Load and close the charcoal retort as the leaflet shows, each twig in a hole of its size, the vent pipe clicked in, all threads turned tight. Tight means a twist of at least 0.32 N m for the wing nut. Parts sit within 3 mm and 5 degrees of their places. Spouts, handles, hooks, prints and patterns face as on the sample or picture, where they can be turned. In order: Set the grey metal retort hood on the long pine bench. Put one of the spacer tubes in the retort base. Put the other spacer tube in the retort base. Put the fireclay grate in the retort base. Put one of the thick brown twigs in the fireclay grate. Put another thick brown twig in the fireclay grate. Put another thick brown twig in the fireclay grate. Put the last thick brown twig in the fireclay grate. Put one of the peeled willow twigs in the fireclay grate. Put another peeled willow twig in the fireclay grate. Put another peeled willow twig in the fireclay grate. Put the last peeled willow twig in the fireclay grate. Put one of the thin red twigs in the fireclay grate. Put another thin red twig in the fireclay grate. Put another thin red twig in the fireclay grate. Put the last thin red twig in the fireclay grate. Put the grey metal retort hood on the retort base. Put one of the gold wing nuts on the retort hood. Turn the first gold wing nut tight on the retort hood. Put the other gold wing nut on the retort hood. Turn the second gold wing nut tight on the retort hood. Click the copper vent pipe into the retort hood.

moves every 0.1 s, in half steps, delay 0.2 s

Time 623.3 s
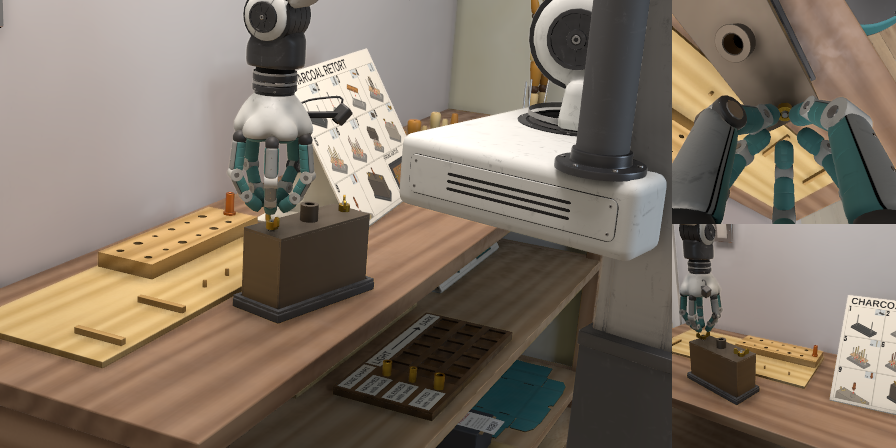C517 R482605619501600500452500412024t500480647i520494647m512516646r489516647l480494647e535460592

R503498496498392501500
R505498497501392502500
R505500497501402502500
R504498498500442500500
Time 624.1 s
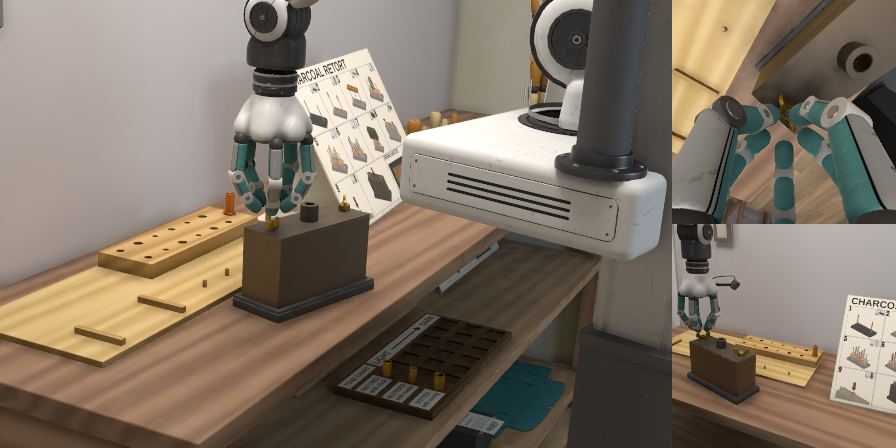C517 R482605618500600500570500428024t500480647i520494647m512516646r489516647l480494647e535460592

R503518501
R503530501500502500500
R501522502500508500500
R503508501501524502500
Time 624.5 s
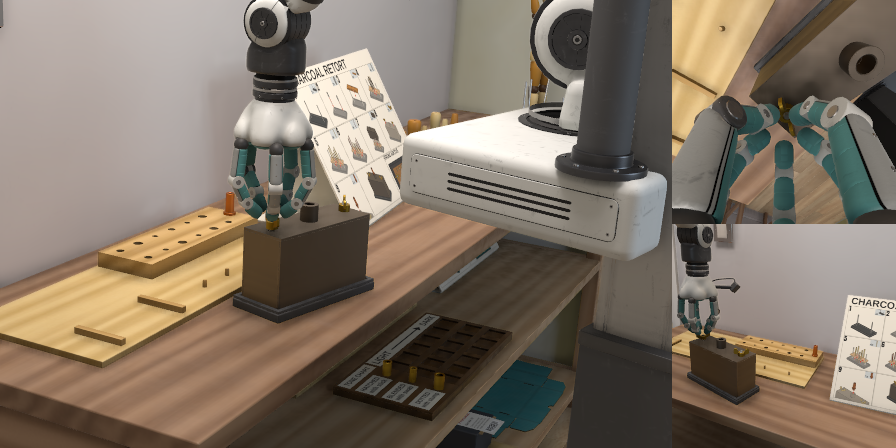C517 R482608618501600500569500428024t500480647i520494647m512516646r489516647l480494647e534460592

R501500502501558502500
R499498503500590500500
R500498504500604500500m499500500
R501500506500606500500
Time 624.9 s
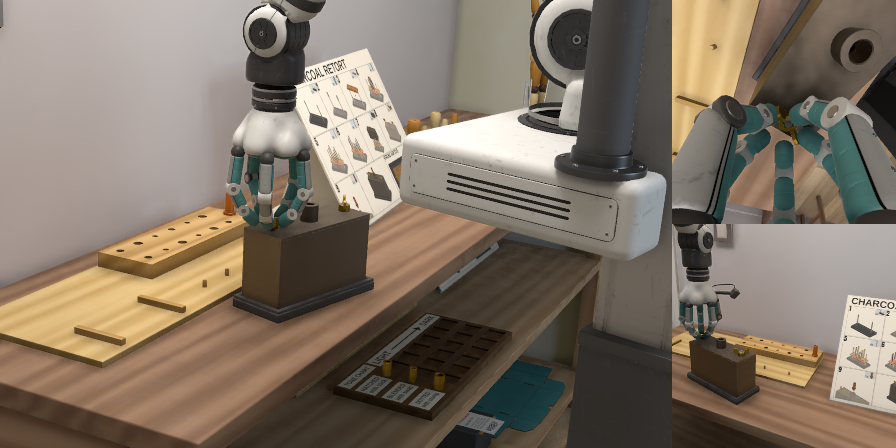C517 R481610618500600500544500410024t500480647i520494647m513516646r489516647l480494647e532462593

R503498505500606500500m498500500
R503498505500606500500
R504498505500606500500m498500500
R505500506500606500500t500501499
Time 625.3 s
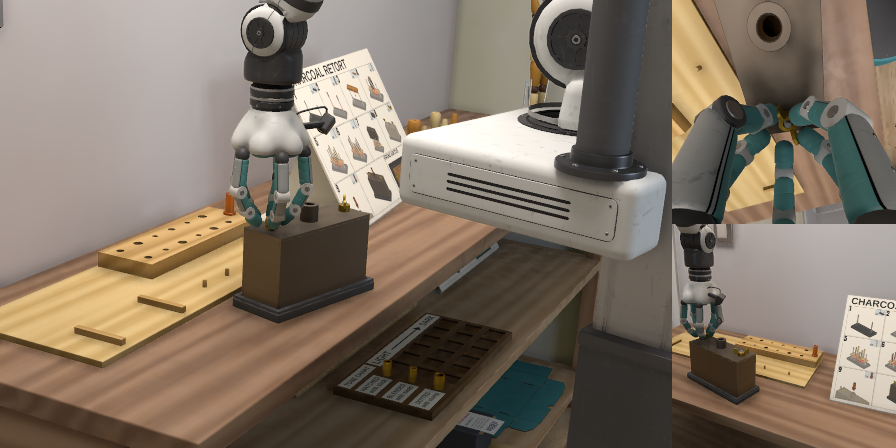C517 R481610619500600500467500406025t500480647i520494647m513516647r489516647l480494647e531462594

R507498506501604502500
R506498504501604502500
R505498502500606500500
R507498501500606500500
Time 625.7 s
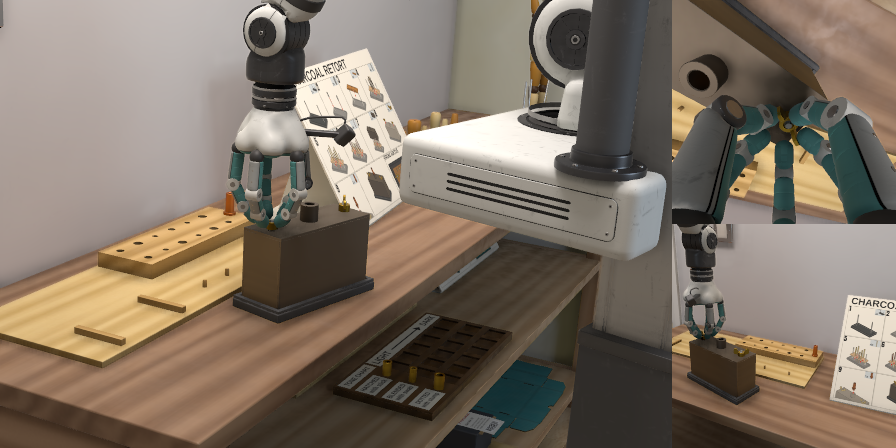C517 R482610620500600500410500457024t500480646i520494647m512517647r489516647l480494647e532462595

R507498501500606500500m498500499
R509498500500606500500
R509498500500606500500
R508498498501606502500
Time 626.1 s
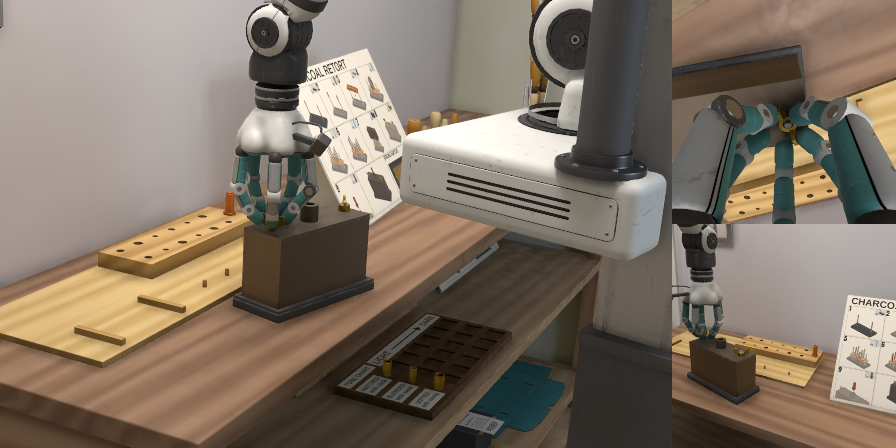C517 R483610621500600500406500534024t500480646i520494647m512516647r489516647l480494647e532462595

R507498497501606502500
R505498497498606501500t500500501
R505498496498606501500m498499500
R505498496500604500500
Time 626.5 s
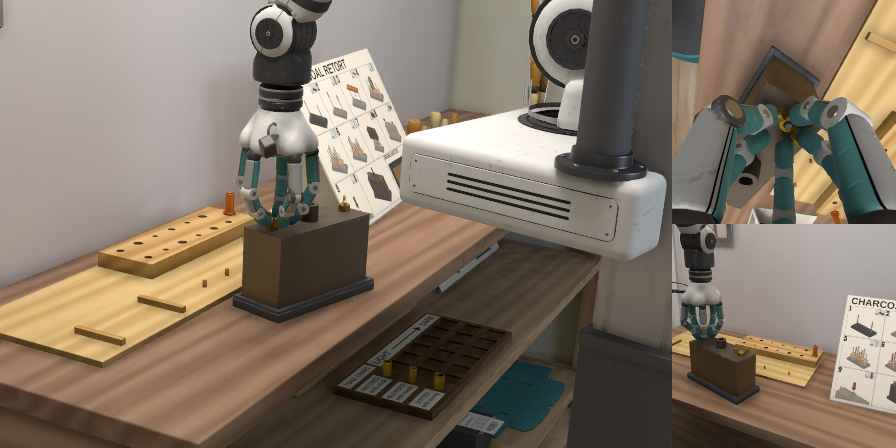C517 R484610620500600500468500595024t500480646i520494647m512517647r489516647l480494647e533462594

R505498496500602500500
R502500495500602500500m499499499
R502500495500602500500
R502498495500602500500
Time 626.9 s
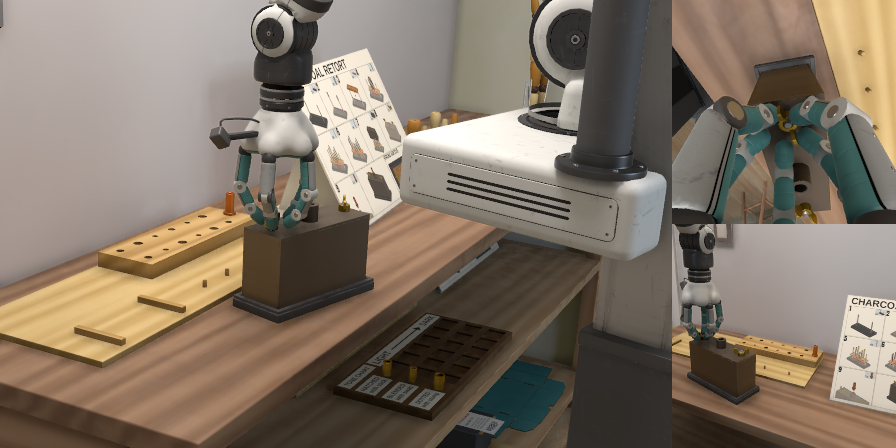C517 R484610619500600500535500594024t500480647i520494647m512516647r489516647l480494647e533462594

R500498496500602500500t500500499m499499499
R498498496500600500500
R498498496500602500500
R497498499500604500500
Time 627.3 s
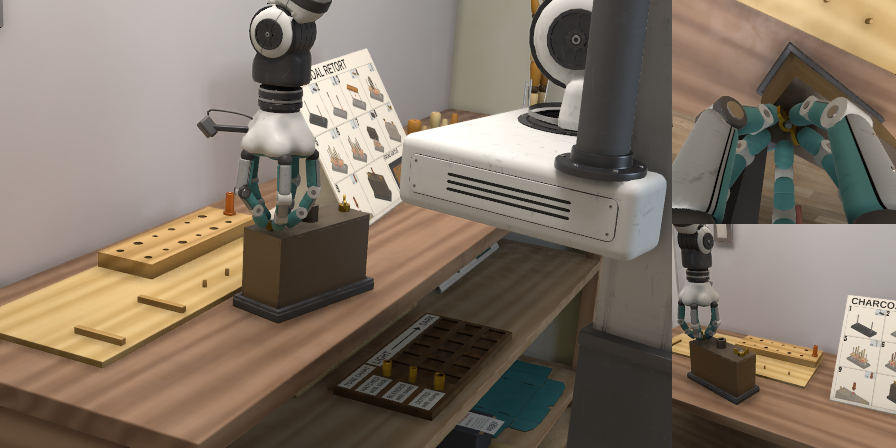C517 R484610618500600500590500544024t500480647i520494647m512516647r489516647l480494647e533462594

R497498499500592500500m498499499
R500498500501554502500
hold
hold
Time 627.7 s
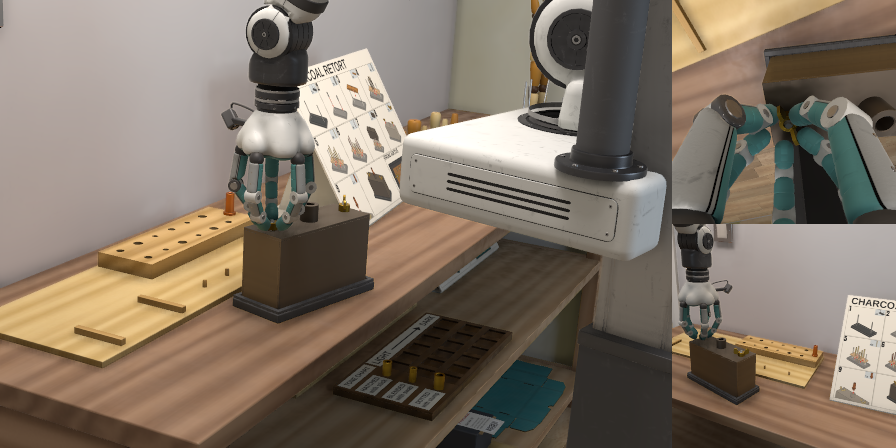C517 R483610618500600500597500476024t500480646i520494647m512516647r489516647l480494647e532462594

R504480500500490500500
R504464500500480500500
R504470500500470500500
R504488500500460500500m500500501
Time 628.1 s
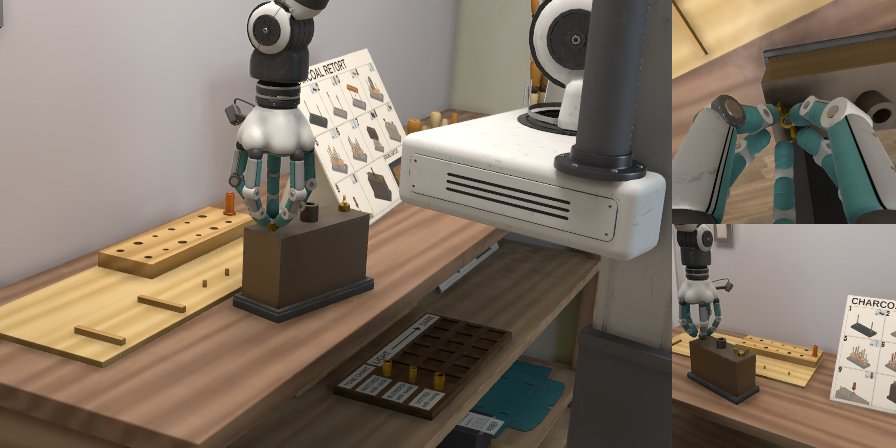C517 R483608618500600500598500478024t500480646i520494647m511516646r489516647l480494647e533461593

R504498503500436500500m501501501
R504500505500412500500
R506498504500400500500
R506498504500398500500
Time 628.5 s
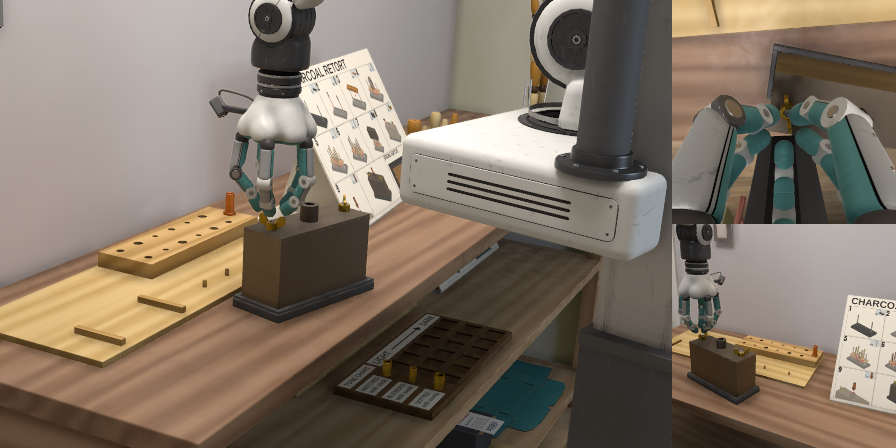C517 R483605618500600500598500518024t500480646i520494647m511516647r489516647l480494647e536459592

R504498505500398500500
R502498504500398500500
R501498502500398500500
R503498501500398500500
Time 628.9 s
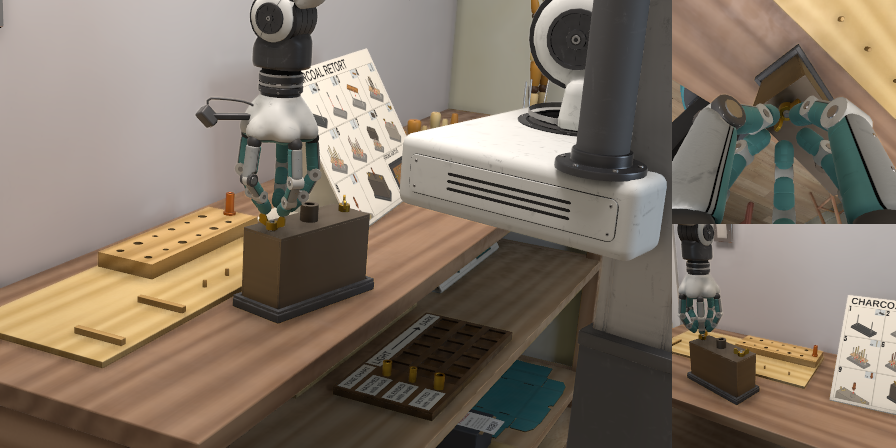C517 R484605619500600500558500581024t500480646i520494647m511516647r489516647l480494647e536459592

R504498503500396500500
R502498504500396500500
R501500502500398500500
R500500500500398500500
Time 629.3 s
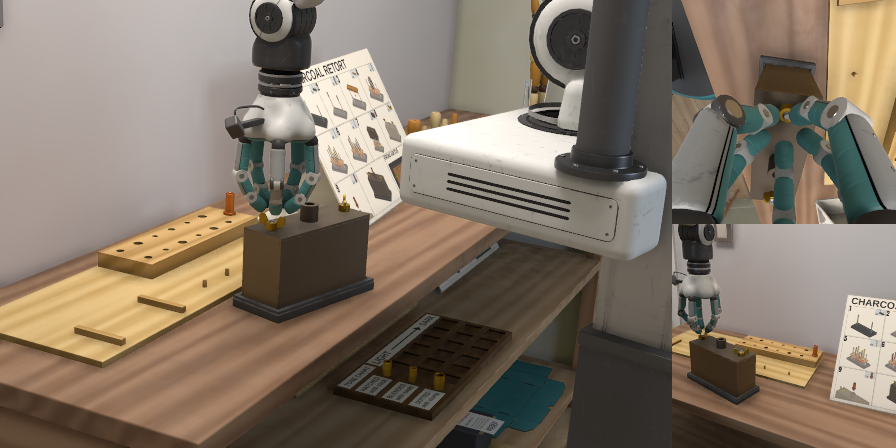C517 R483605619500600500485500599024t500480646i520494647m511516647r489516647l480494647e536459592

R502498499500398500500
R503498501500398500500
R503498501500398500500
R503498501500396500500
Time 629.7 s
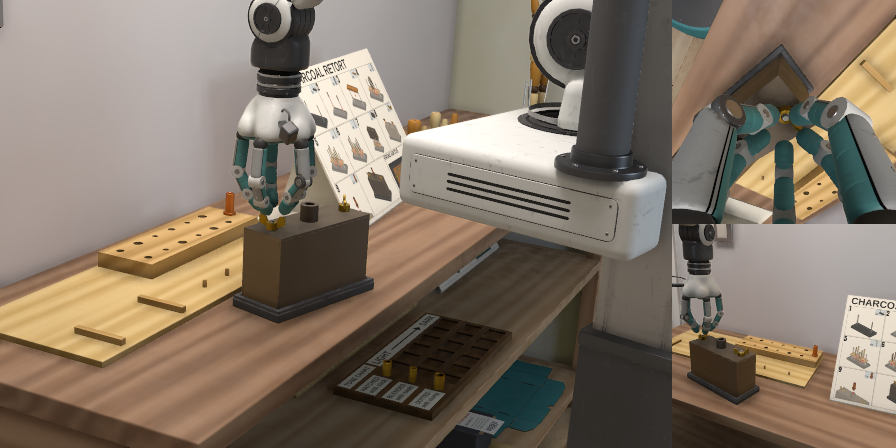C517 R483605619500600500421500561024t500480646i520494647m511516647r489516647l480494647e536460592

R504498500500396500500
R504498500500398500500
R503498501500398500500
R503498501500398500500
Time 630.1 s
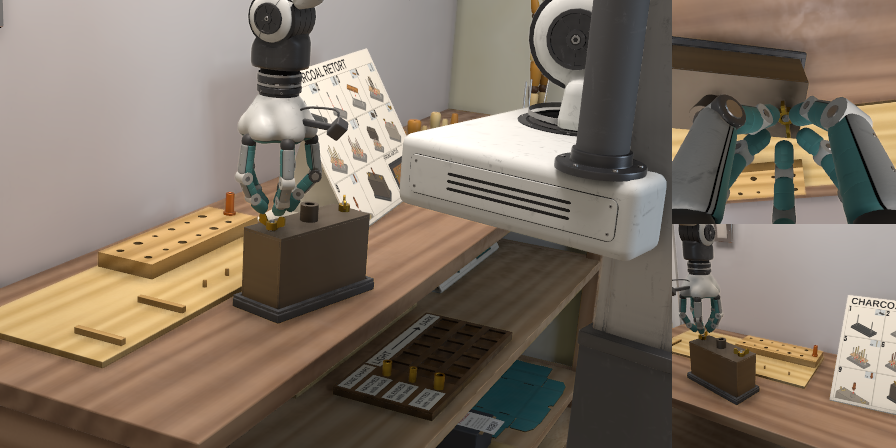C517 R483605619500600500402500478024t500480646i520494647m511516647r489516647l480494647e536460592

R504498503500398500500
R504498503500398500500
R504498503500398500500
R502498504500396500500
